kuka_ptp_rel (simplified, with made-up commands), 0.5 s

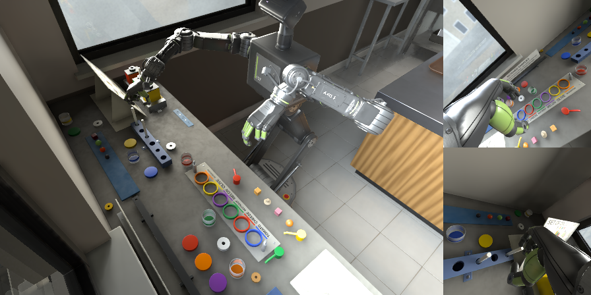R joints 98 34 -93 76 60 -85 79, 638 -246 189, -1 -1 -100, 81 -58 0, 23, tips 16 20 107, 17 72 107, 6 44 74, -10 40 66, -22 39 60. L joints 140 72 -106 113 93 -86 40, 425 329 347, -1 0 -100, -100 0 1, 58, tips 15 -11 124, 24 -83 125, 7 -83 125, -10 -40 66, -22 -39 60. Torso joints 456. Base. Camera 872 785 962, -38 -57 -73, -83 55 1

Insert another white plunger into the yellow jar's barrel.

R: PTP_REL {A1 -3.62, A2 -7.63, A3 0.00, A4 -5.79, A5 -2.35, A6 0.63, A7 3.39}
R: GRIP(15.3)
R: SET_thumb({thumb_x 1.3, thumb_y 3.5, thumb_z 0.0})
R: SET_index({index_x 1.1, index_y -2.8, index_z 0.0})
L: PTP_REL {A1 0.05, A2 -0.04, A3 0.03, A4 0.08, A5 0.02, A6 -0.06, A7 0.11}
L: GRIP(57.8)
